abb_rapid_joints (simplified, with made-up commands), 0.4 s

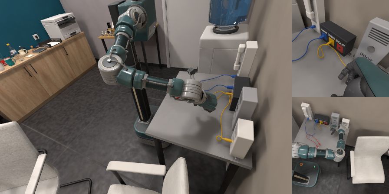R joints 20 74 -35 88 110 -54 -18, 462 -352 91, -27 38 -88, 93 34 -14, 24, tips 15 18 124, 15 71 125, 7 43 74, -10 41 66, -21 39 59. Torso joints 749. Base. Camera 473 -906 624, -38 67 -64, 92 36 -17
MoveAbsJ [19.8,74.1,-34.7,87.7,109.9,-54.2,-17.8], v10, fine, tool0;
g_MoveTo 24.1;
Set_thumb [15.1,17.9,124.5];
Set_index [14.8,70.7,125.3];
Set_middle [6.6,43.3,74.4];
Set_ring [-9.9,40.6,65.8];
Set_little [-20.9,39.4,59.2];
Set_torso [749.2];
Set_base [0.0,0.0,0.0];

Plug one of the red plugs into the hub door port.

MoveAbsJ [25.8,67.0,-37.6,85.4,112.0,-72.7,-38.5], v150, fine, tool0;
g_MoveTo 0.0;
Set_thumb [15.7,33.2,121.9];
Set_index [16.5,57.2,122.7];
Set_middle [6.6,43.3,72.9];
Set_ring [-9.9,40.6,64.8];
Set_little [-21.4,39.5,58.7];
